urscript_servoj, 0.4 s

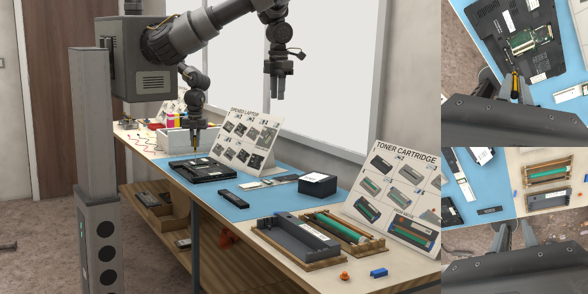R joints 128 40 -124 123 -69 20 -12, 448 -291 1242, 0 0 -100, -1 -100 0, 30. L joints 78 41 -113 113 -65 -20 30, 410 278 957, 0 1 -100, 77 -64 0, 14. Torso joints 931. Base. Camera -498 -1609 1457, 47 85 -24, 88 -48 0
servoj([2.2366, 0.6996, -2.1571, 2.1445, -1.1975, 0.3462, -0.2041]) # right
rq_move(186) # right
servoj([1.3610, 0.7093, -1.9671, 1.9754, -1.1364, -0.3562, 0.5220]) # left
rq_move(224) # left
set_torso([0.931])
set_base([0.000, 0.000, 0.0000])

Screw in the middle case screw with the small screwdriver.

servoj([2.2359, 0.6985, -2.1576, 2.1401, -1.1977, 0.3477, -0.2074]) # right
servoj([1.4000, 0.6964, -2.0449, 1.9755, -1.0762, -0.3445, -0.4523]) # left
rq_move(255) # left
set_base([0.000, 0.000, -0.0003])
